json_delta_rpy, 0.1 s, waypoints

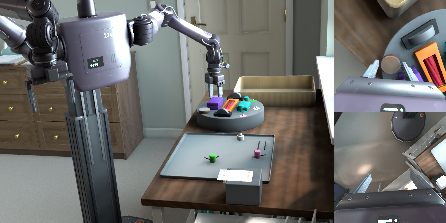R 399 -314 400, 0 0 -100, 0 100 0, 110. L 5 676 91, 0 0 -100, 100 -9 0, 65. Base. Camera 1628 -737 778, -78 53 -33, 58 81 -9

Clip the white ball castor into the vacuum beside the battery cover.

{"right": {"position": {"x": 0.0, "y": -0.1, "z": 0.0}, "rotation": {"roll": 0.0, "pitch": -0.1, "yaw": 0.0}}, "left": {"position": {"x": 3.5, "y": -0.6, "z": 15.1}, "rotation": {"roll": 0.2, "pitch": 0.0, "yaw": -0.2}}, "base": {"forward": -0.3, "left": 0.2, "turn_left": 0.0}}
